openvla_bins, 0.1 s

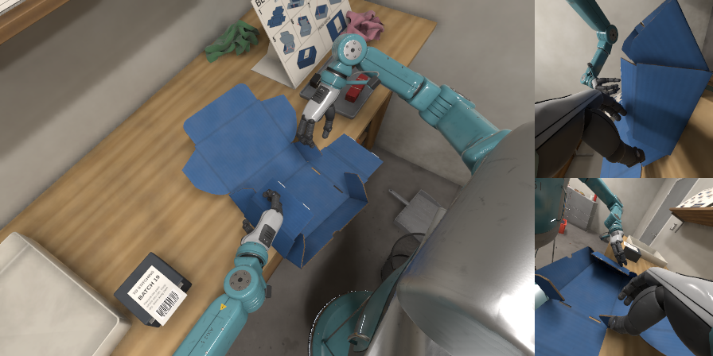R 132 -104 810, 11 68 72, -81 48 -33, 34, tips 15 22 124, 21 71 125, 4 71 125. L -23 80 762, -32 -31 90, -67 74 2, 68, tips 15 -6 125, 21 -88 125, 4 -88 125. Base. Camera 1628, -8 -49 -87

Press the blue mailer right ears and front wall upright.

128 132 134 132 128 127 91 128 128 128 128 128 128 128 128 128 128 128 128 128 128 128 180 128 128 128 128 128 128 128 128 128 128 128 128
